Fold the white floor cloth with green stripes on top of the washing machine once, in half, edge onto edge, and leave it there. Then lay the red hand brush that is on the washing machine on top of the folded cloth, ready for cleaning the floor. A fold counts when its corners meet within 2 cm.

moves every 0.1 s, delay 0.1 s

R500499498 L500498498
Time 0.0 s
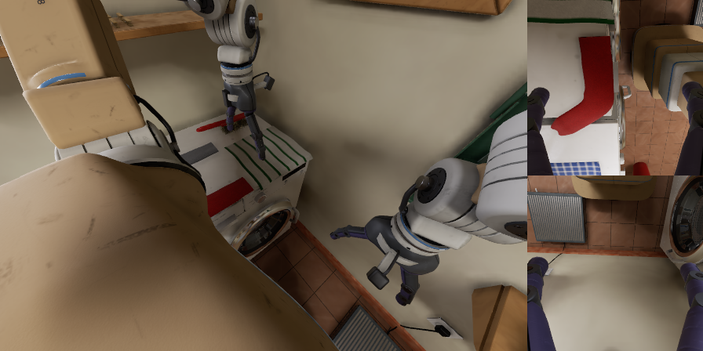C550 R551595271500600500440500580126t500426646i500574647e578504228 L488572341500600499561499420126t500575646i500426647e434487333

L500499499
L500499502501499498500
L500500507502498496500
L499501513503496493500e487509502
L499503519503495491500e482513502
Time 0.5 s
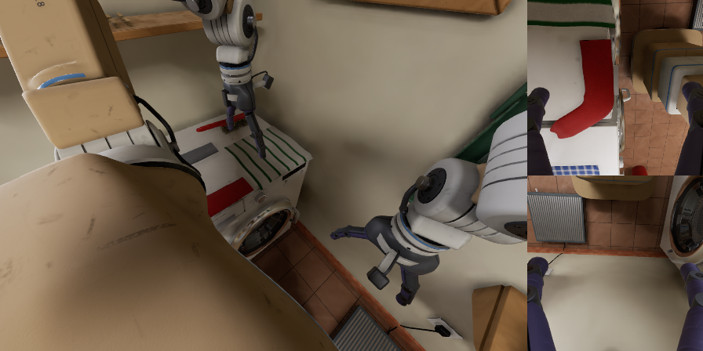C550 R551595271500600500440500580126t500426646i500574647e578504228 L488572343503600500562498421126t500575646i500426647e432489334

L500505523504494489500e478518503
L501507527505493487500e476524504
L501510530506492486500e474529505
L501514531507492486500e476536507
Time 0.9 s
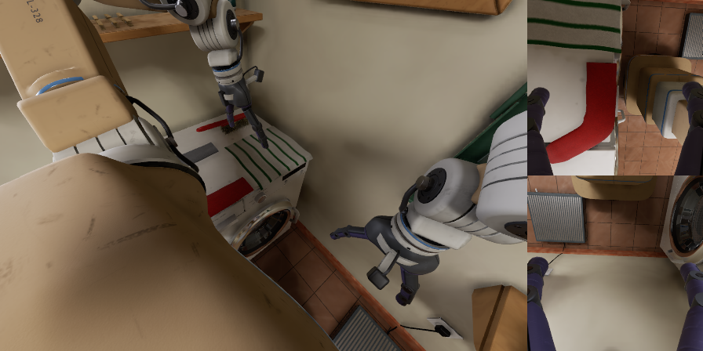C550 R551595271500600500440500580126t500426646i500574647e578504228 L489575353519598506568491427126t500575646i500426647e423497335

L504519530507492486500e479541509
L509524528507493487500e485545512
L515527526507494488500e492550515
L522529521508496490500e499549516
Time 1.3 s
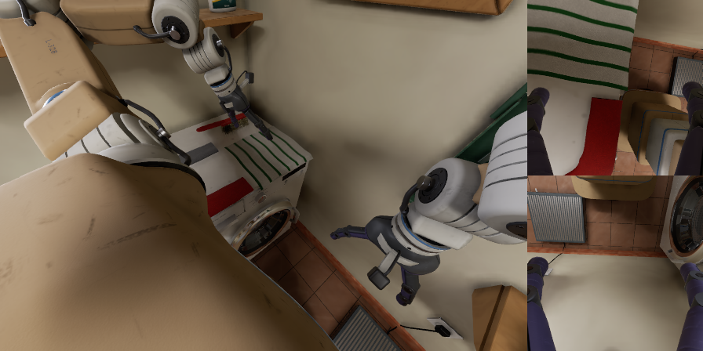C550 R551595271500600500440500580126t500426646i500574647e578504228 L493585369539590518573481434126t500575646i500426647e414519340

L529530516509499492500e510547518
L535529511510501495500e519544519
Re498501501 L541525507512503497500e527539520
L545520504514505499500e535532520
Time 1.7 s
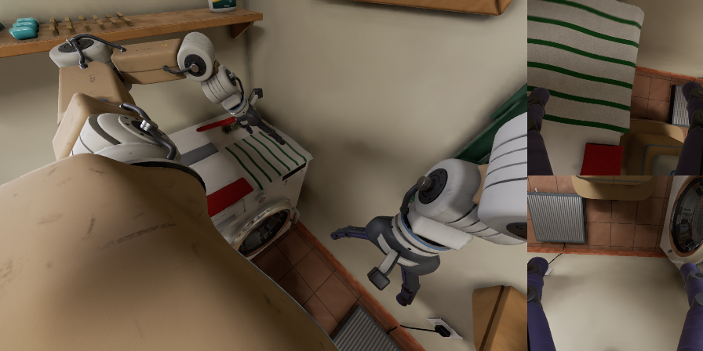C550 R551595271500600500440500580126t500426646i500574647e578504228 L506598375548583529571482432126t500575646i500426647e421538348

L548512502516507500500e539521519
L546507500518507502500e542514517
L544499500520508504500e544508516
L539493501521508504500e542500511
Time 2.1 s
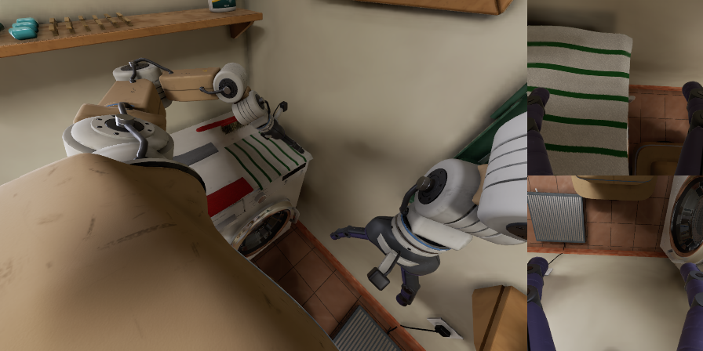C550 R551595271500600500440500580126t500426646i500574647e578504228 L524603377551576540565497424126t500575646i500426647e434544354

L536488503523507504500e541494509
L530484506523505504500e537492507
L525481506522504504500e533491505
L519481506519503503500e526490502
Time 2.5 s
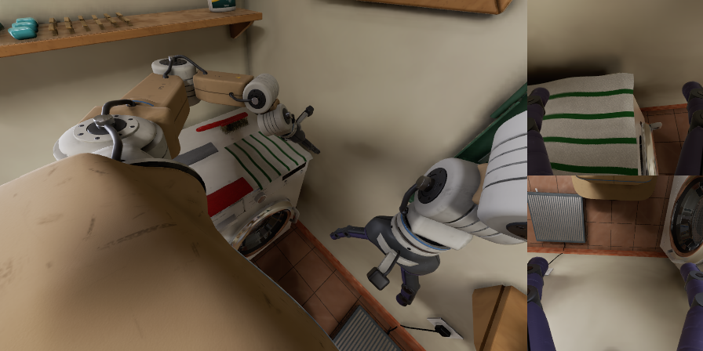C550 R550595271500600499440500580126t500426646i500574647e578503228 L541598380551561560555530422126t500575646i500426647e455541358

L515482505517502502500e521492501
L511485503514501501500e516495501
L506489501509500500500e510496501
L502493500504500500500
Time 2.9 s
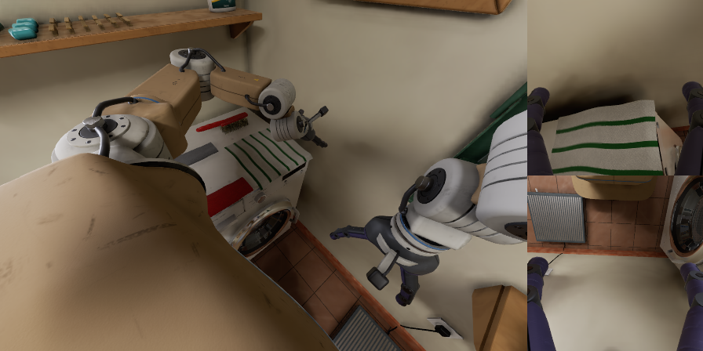C550 R550595271500600499440500580126t500426646i500574647e578504228 L546591383552547571552548430126t500575646i500426647e462538358

hold
hold
L500498497
hold
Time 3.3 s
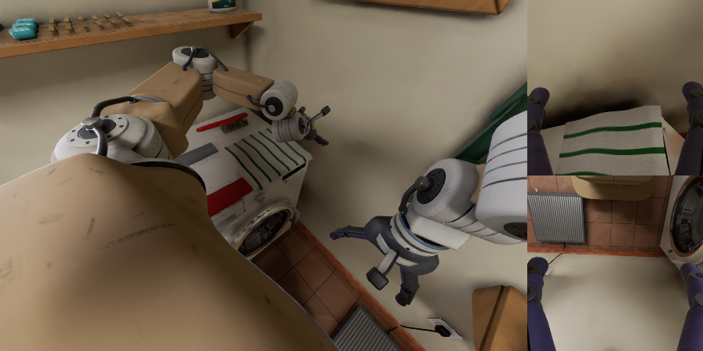C550 R550595271500600499440500580126t500426646i500574647e578504228 L547591384552546572552550431126t500575646i500426647e462538358

R500500499 L500499497
R499505499e504514503 L500504498e500509500
R499512498e507527504 L500511498e500519500
R500519498e507535504 L500519498e499527500
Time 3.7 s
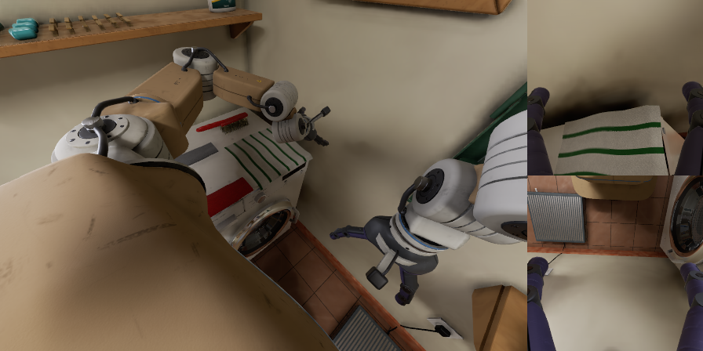C550 R550595271500600500439500580126t500426646i500574647e578505229 L547591383552546572552550431126t500575646i500426647e462539358

R501523498e506537505 L500523498e498529500
R500527498e505538505 L499525498e497530500
R500525498e504535504 L499523498e498528500
R499523498e503533504 L500522498e499528500
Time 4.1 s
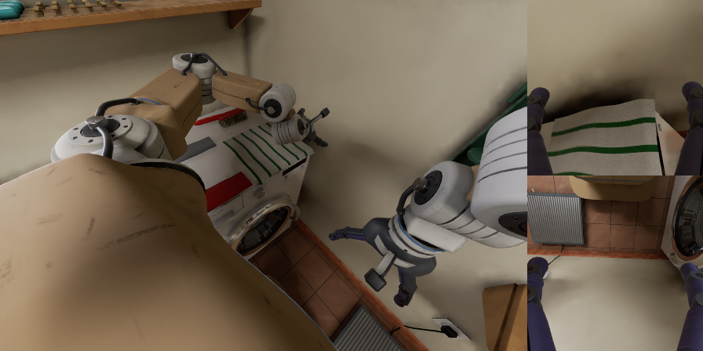C550 R550596271500600499440500580126t500426646i500574647e581514230 L546592383552546572552550431126t500575646i500426647e460543358

R500522498e503531503 L500521498e500527500
R500521499e502529503 L500520498e500526501
R500522499e502531503 L499521498e500527501
R499521498e502530503 L499520498e500527501
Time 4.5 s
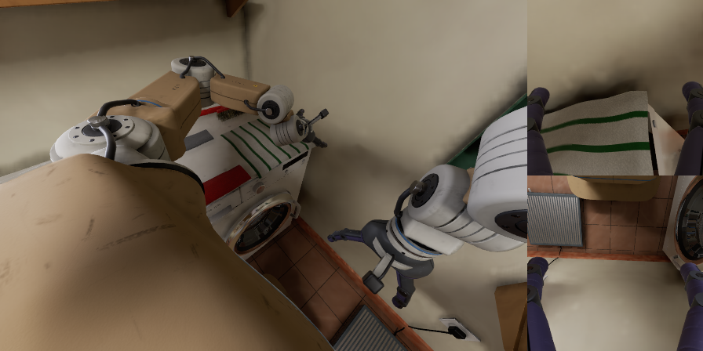C550 R549596270500600500440500580126t500426646i500574647e582515231 L546592383552546572552550431126t500575646i500426647e459543358

R499521498e501526502 L500519497e501527501
R500517498e500521501 L500515497e502526501
R500511498e500514500 L500509498e503521501
R500503499e500506501 Le501512499
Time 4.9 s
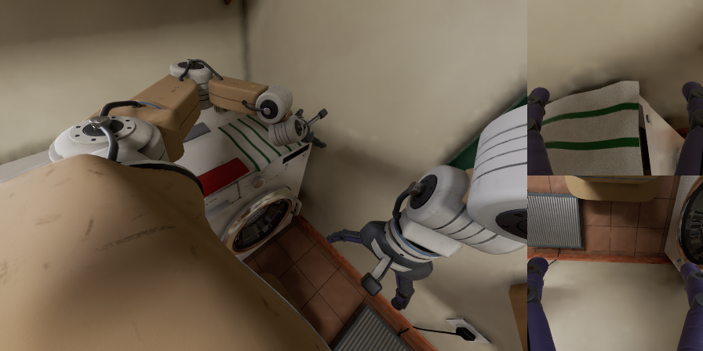C550 R548595270500600499440500580126t500426646i500574647e581516230 L545591382552546572552550431126t500575646i500426647e458545357

hold
hold
hold
hold
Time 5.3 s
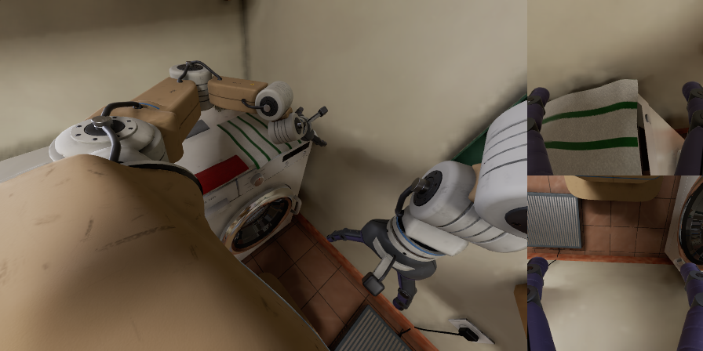C550 R548594270500600500440500580126t500426646i500574647e581515231 L545590382552546572552550431126t500575646i500426647e458545357

L501500498504500503500t500493500i500507500
L503503498509500506500t500488500i500512500
R500499498 L504508499511500509500t500489500i500512500e522504498
L503513499512499510500t500491500i500511500e528503497
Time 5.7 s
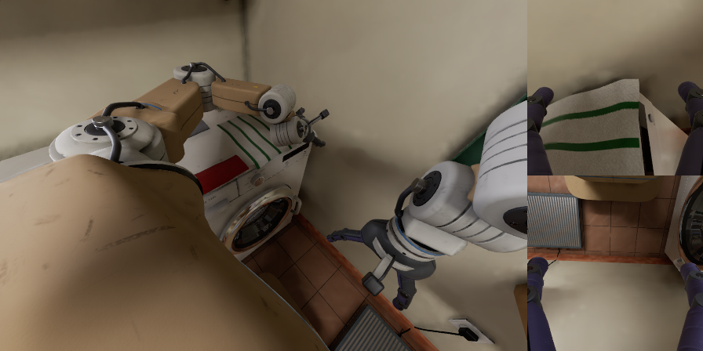C550 R548594270500600500440500580126t500426646i500574647e581515230 L546592382549543576549558435114t500565646i500435647e464547357

L503516499513499510500t500493500i500511500e530501496
L502518499513500509500i500511500e528499495
L501517500511500508500t500495500i500511500e527500495
L500516500509500507500t500494500i500511500e526501493
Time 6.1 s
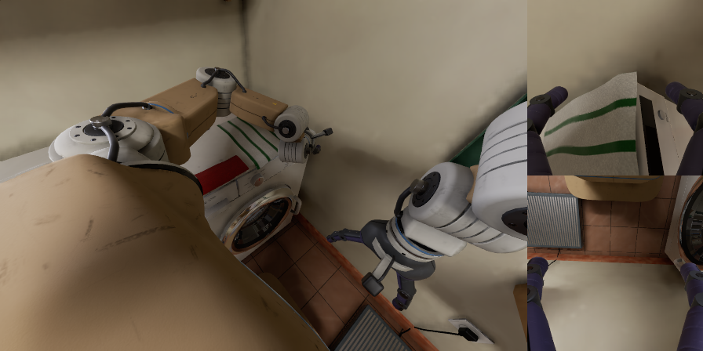C550 R548595270500600499440500580126t500426646i500574647e581515231 L546600383544535583540575448092t500557646i500448647e475547355

L500515500507500506500t500492500i500511500
L499514501505500505500t500492500i500511500
L498507500503499503500t500492500i500512500
L499501499t500492500i500512500
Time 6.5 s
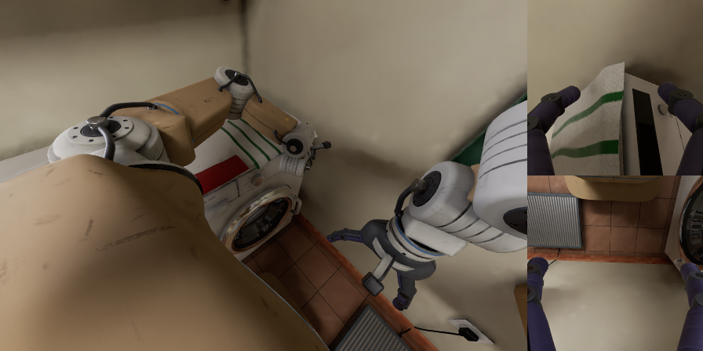C550 R548594270500600500440500580126t500426646i500574647e581515231 L546606384541530586534583455071t500548646i500461647e481548353

L499499498500500500500t500492500i500505500
Lt500493500i500505500
Lt500489500
Lt500497499i500507498
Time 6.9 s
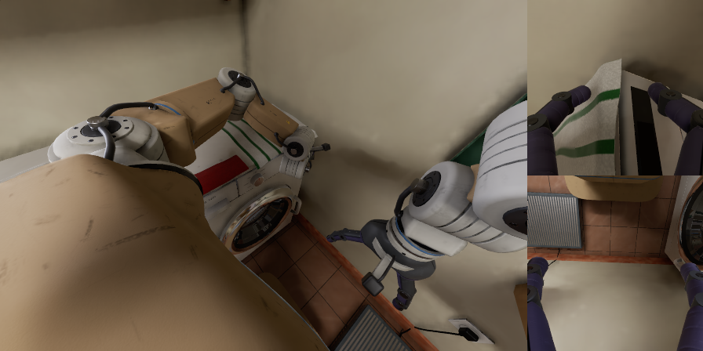C550 R548594270500600500440500580126t500426646i500574647e581515231 L546607385541529586534583456053t500539646i500469647e482548353

Lt500487497i500521494
L500497497t500496499i500505499
L499496496t500486497i500514496
L499496496t500501501i500489503
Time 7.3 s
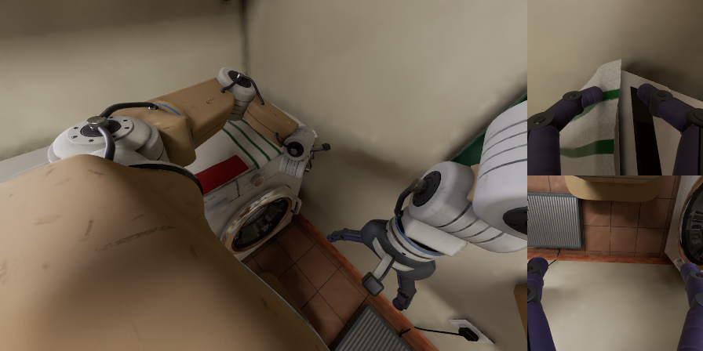C550 R548595270500600499440500580126t500426646i500574647e581515231 L546606384541530586534583456029t500528645i500482644e481548353

hold
hold
hold
L498497502
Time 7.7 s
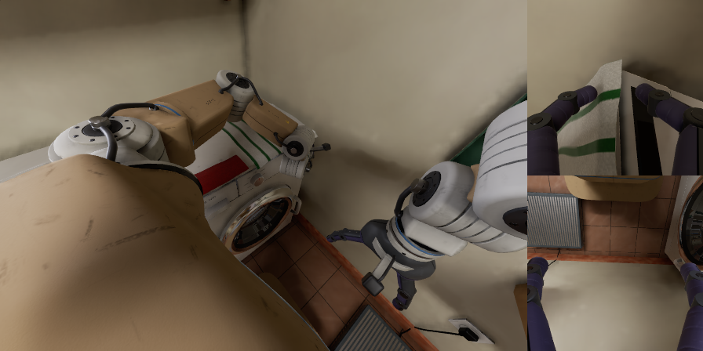C550 R548595270500600500440500580126t500426646i500574647e581515231 L546606384541530586534583456039t500529646i500473647e481549353

L497496506
L496496508
L496496508
L496492505499500500500
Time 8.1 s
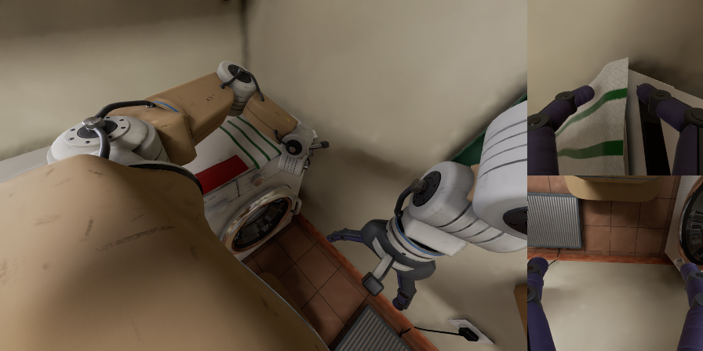C550 R548595270500600499440500580126t500426646i500574647e581515231 L545605387541529586534583456041t500529646i500472647e482542353

L497488502498500499500
L497485501495499497500
L498485501491498494500
L497486502488498493500
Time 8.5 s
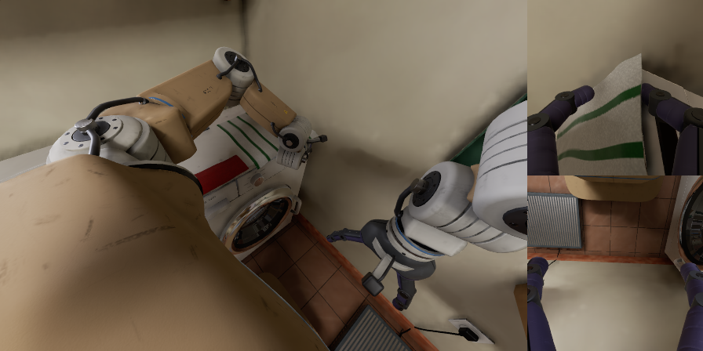C550 R548595270500600499440500580126t500426646i500574647e581515231 L544601389541533585537579451041t500529646i500472647e478536355

L495489503487498492500
L494492505486498491500
L494494506487499492500
L497496503492500495500
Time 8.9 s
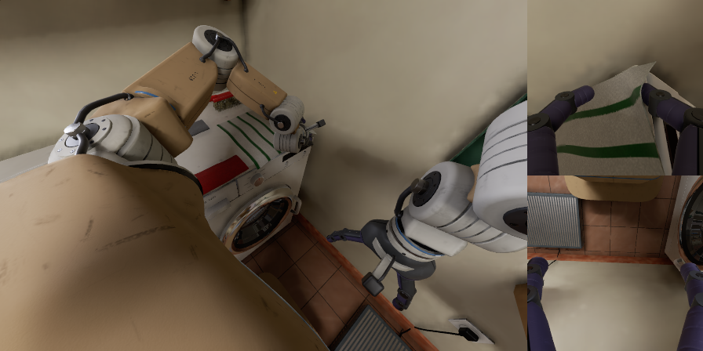C550 R548595270500600500440500580126t500426646i500574647e581515231 L542598392543544579547564439041t500529646i500472647e469528356

hold
L500498498
L500498498500500500500
hold
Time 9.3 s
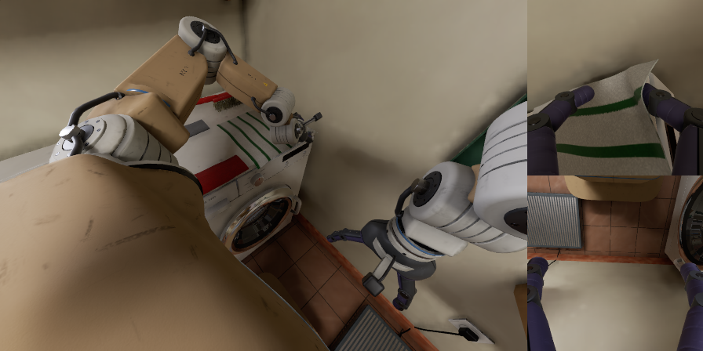C550 R548595270500600500440500580126t500426646i500574647e581515230 L541598393545546577549559436041t500529646i500472647e467527356

hold
L501498499500500499500t500496500i500505500
L503498500499500499500
L506499502498500499500t500496500i500505500
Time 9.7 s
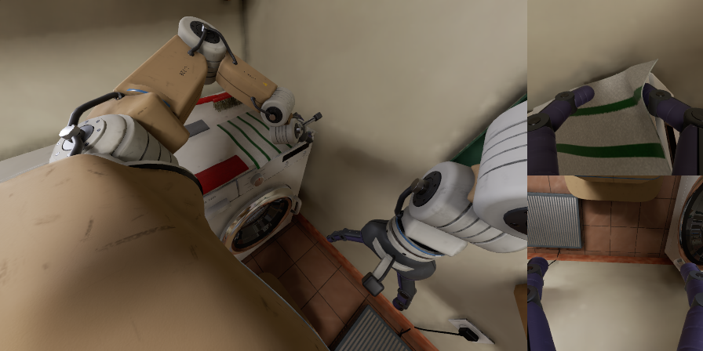C550 R548595270500600500440500580126t500426646i500574647e581515230 L542598393545546576549559435037t500527646i500473647e467527356

L508499503t500496500i500505500
L508499502499500499500t500496500i500505500
L508499502499500498500t500496500i500505500
L506500501t500496501i500505500
